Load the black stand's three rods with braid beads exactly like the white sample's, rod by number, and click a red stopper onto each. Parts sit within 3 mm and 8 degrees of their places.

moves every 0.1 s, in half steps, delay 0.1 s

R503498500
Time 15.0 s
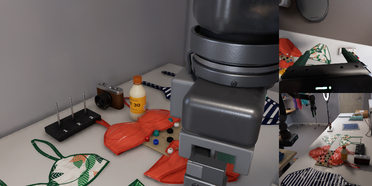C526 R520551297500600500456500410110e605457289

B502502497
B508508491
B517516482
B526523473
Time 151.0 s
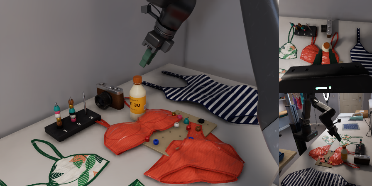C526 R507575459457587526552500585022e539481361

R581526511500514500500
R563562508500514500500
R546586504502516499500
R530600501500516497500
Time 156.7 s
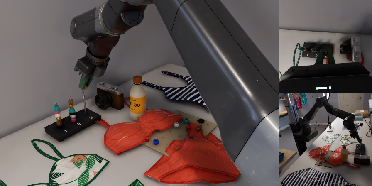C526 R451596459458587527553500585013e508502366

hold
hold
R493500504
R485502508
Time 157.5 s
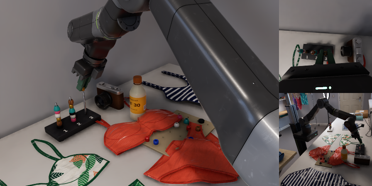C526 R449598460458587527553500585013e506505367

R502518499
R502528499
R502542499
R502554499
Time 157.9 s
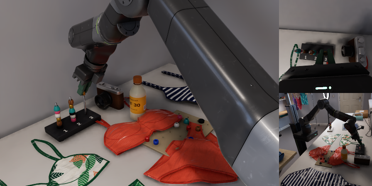C526 R449603460458587527553500585013e506507368

R500566497
R500572497
R502558499
R502538499
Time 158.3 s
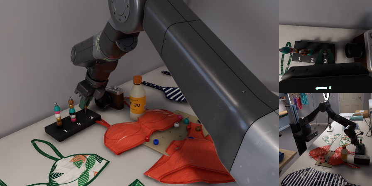C526 R449616460458587526553500585013e504514372

R502522499
R500512497500498500510
R500504497500498500509
R502498499500500500500
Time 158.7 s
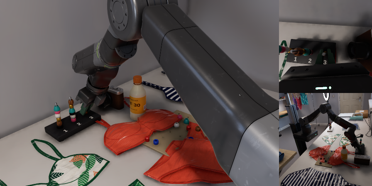C526 R449622460458587526553500585013e503518373

R502498499
hold
hold
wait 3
R502470499
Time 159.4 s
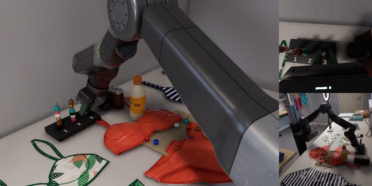C526 R449623460458587526553500585022e503518373

R502440499
R502412499
R500400497
R502394499
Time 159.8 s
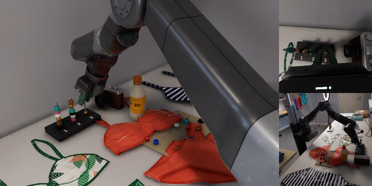C526 R449609460458587526553500585022e504512371

R509398498
R534416497
R563434493
R587456490
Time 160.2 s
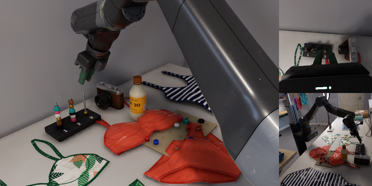C526 R452591460458587526553500585022e509501366

R600468490500500500507
R604476488
R606476487
R606476487
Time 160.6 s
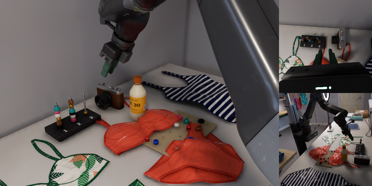C526 R475583457457587527553500585022e521489362

R607474489
R604474488
R604476488
R604476488
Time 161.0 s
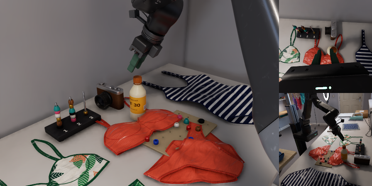C526 R498578455457586527553500585029e533481359

R606476487
R604476488
R601482488
R591506489
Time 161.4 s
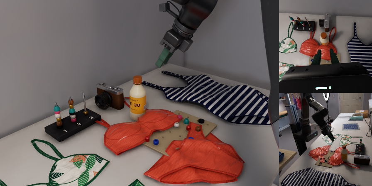C526 R520573453457587527553500585029e545476356

R579536490
R560568493
R544590493
R529602493
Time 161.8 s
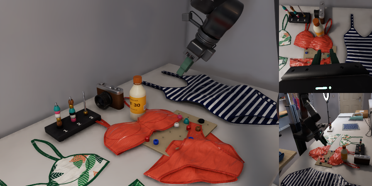C526 R535581452457587526553500585029e552477359

R519602494
R512600495
R509592498
R503578497
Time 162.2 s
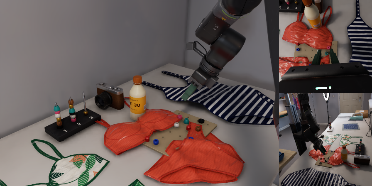C526 R540606451458587526553500585029e554487369

R502560496
R500540497
R500524497
R500510497
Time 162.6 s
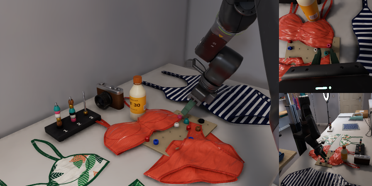C526 R540618451458587526553500585029e555494376

R500502497
hold
hold
R499518498
R498536501
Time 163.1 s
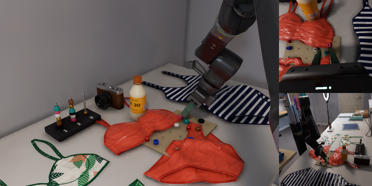C526 R540619451458587526553500585029e555495376

R498538501
R499526498
R500514497
R500508497
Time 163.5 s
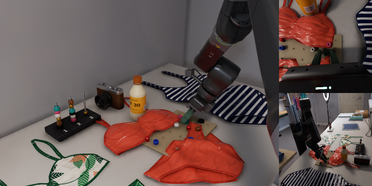C526 R540627451458587526553500585029e555500380

R500504497
R500500497
hold
R500498497500500500471
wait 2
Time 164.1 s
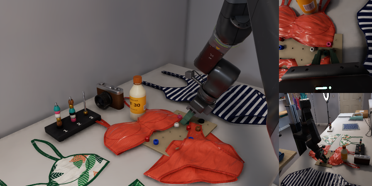C526 R540628451458587526553500585029e555501381

hold
hold
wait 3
R500470497
R500440497
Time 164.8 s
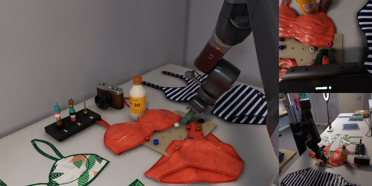C526 R540628451458587526553500585019e555501381

R499414498
R499400498
R499392498
R499390498
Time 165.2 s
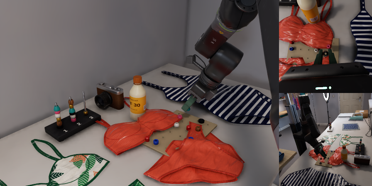C526 R540611451458587526553500585019e555491373

R496392498
R486394499
R462408502
R436428503
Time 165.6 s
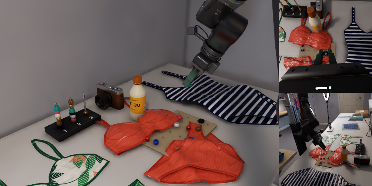C526 R539588451458587526553500585019e554480362

R410458504
R398480505
R393494506
R393498506
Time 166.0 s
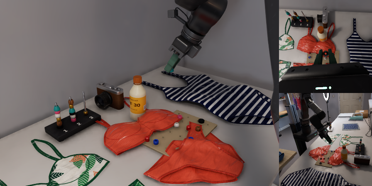C526 R521578453458587526553500585019e546477358

R392500504
R393498506
R395500504
R393500506
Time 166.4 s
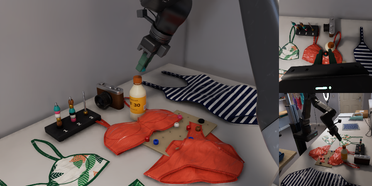C526 R498578455458587526553500585019e535481359

R392500504
R393502506
R395508504
R398520505
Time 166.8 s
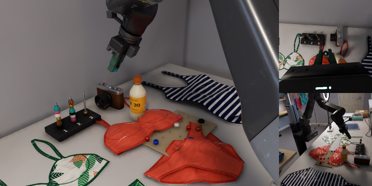C526 R475579456458587526553500585019e523486360

R413540504
R432556504
R456558501
R473552500
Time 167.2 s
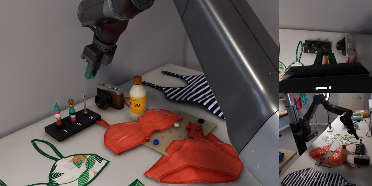C526 R458585458458587526553500585019e512496364

R487538498
R493524498
hold
hold
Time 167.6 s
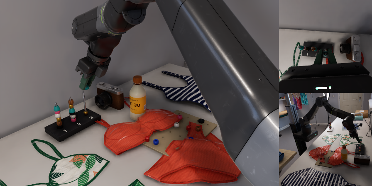C526 R452596458458587526553500585019e509501366

R502498499
hold
hold
hold
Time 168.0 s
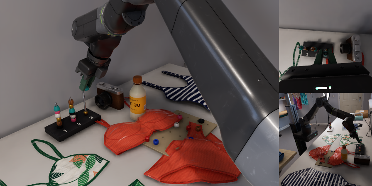C526 R452597458458587526553500585019e508502366

R488500505
R477502510
R483506507
R494508502
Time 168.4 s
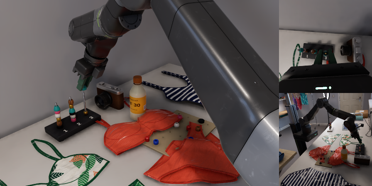C526 R449597460458587526553500585019e507504367

R500508500
R499512498
R500518497
R502524499
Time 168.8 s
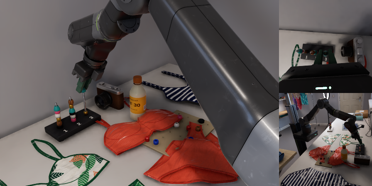C526 R448600460458587526553500585019e506506368

R502536499
R502546499
R502556499
R502560499
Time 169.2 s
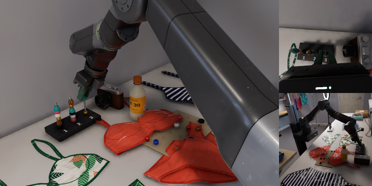C526 R449609460458587526553500585019e505510370

R500548497
R500534497
R500518497
R502510499500500500510
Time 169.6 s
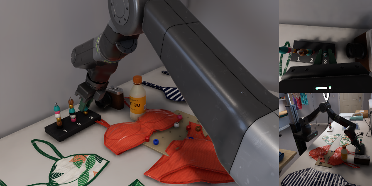C526 R449619460458587526553500585019e503515372

hold
hold
hold
hold
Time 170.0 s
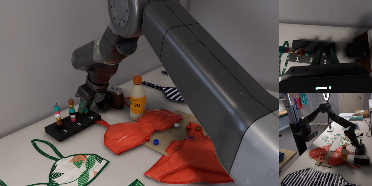C526 R449619460458587526553500585029e503516372

hold
R500470497
R500440497
R500412497
R502400499
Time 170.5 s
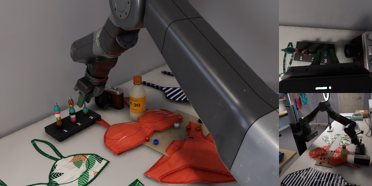C526 R448613460458587526553500585029e504513371

R500392500
R504396499
R514410495
R533430492500502500500
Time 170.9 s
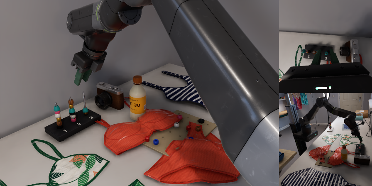C526 R449592460458587526553500585029e507502366

R563458484
R589480478500502500496
R604494476
R606500476500502500500
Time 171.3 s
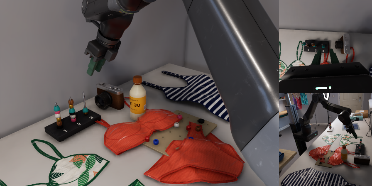C526 R461582457458587527554500584029e516492362

R606502476
R606500476500502500500
R608500474
R607502473499502498500
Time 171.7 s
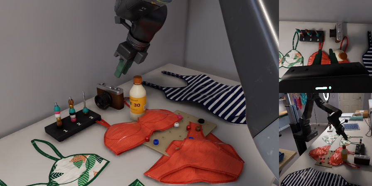C526 R487582452458586528555500583025e528482358

R605502474499504498500
R605502474
R606500476
R606500476500502500500
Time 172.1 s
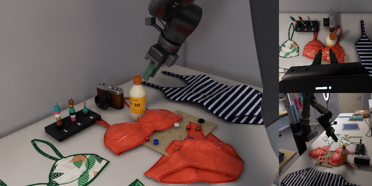C526 R510583446459587528557500582025e539476355

R605502474
R604506473499502498500
R598522475499502498500
R588544479
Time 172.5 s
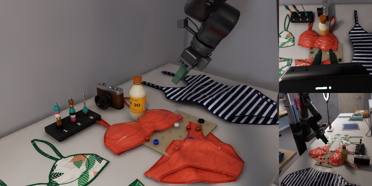C526 R530584442459587529558500582025e550473353

R569570482500502500500
R550588488
R529596491502502499500
R516592494502502499500
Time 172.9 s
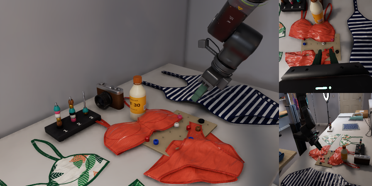C526 R546600438459586529559501581025e557478359

R509578495
R505562496
R500542497
R500524497
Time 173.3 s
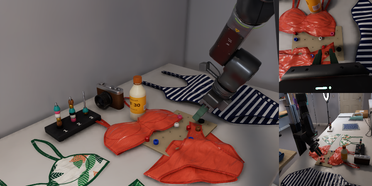C526 R548616438460586530559500580025e559487369

R500510497500502500500
hold
hold
hold
R500516500
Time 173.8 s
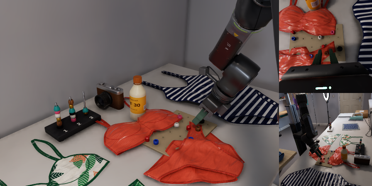C526 R548619438460587530560500580025e559489371

R500534500
R500536500
R499524498
R500514497
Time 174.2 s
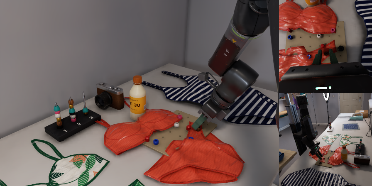C526 R548624438460587530560500580025e559492374

R500508497
hold
hold
R500498497500500500476
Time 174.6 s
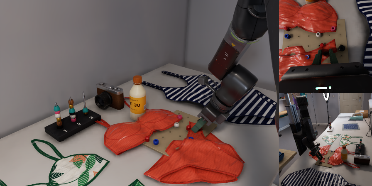C526 R548627438460587530560500580025e559494375

hold
hold
hold
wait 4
R499472498
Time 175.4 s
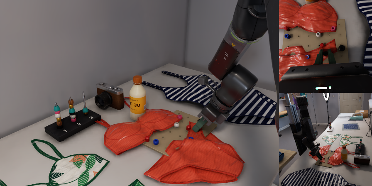C526 R548627438460587530560500580016e559494375

R499444498
R500416497500498500500
R499402498
R494392500500498500500
